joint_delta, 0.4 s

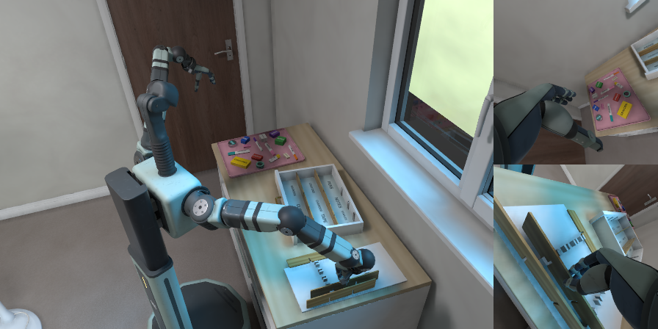R joints 123 60 -19 60 -25 -65 -115, 372 -571 794, -3 -14 -99, 24 96 -14, 2, tips 13 30 105, 18 46 106, 3 43 105, -11 42 102. L joints 163 -10 -62 78 -77 -38 26, 464 326 1251, 0 0 -100, -100 0 0, 81, tips 13 10 103, 18 -89 104, 3 -89 105, -11 -90 102. Torso joints 670. Base. Camera -380 -1086 2025, 47 64 -60, 76 -64 -9

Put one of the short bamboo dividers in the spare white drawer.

R603475421536493478518499t501513496i499497498m501496499r501496499 L500500499500500500499500 B500500500
